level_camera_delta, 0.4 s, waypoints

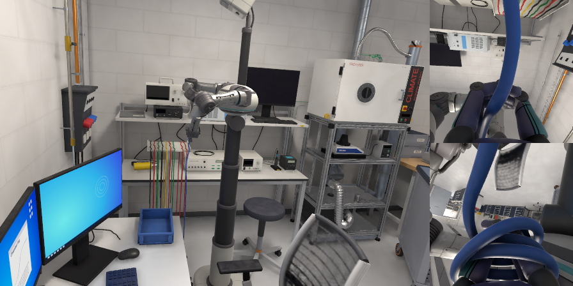R -18 269 1654, 65 54 -53, 41 34 85, 0, tips 0 23 79, 8 -17 87, -8 -17 88. L -127 382 1730, -20 9 98, -98 -1 -20, 0, tips 0 -17 72, 8 12 69, -8 12 69. Camera 1756, 2 26 97, 100 -8 0

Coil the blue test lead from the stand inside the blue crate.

R500500500500500500500t500502498i500490490m500489488 L500500500t500498498i500502495m500502495
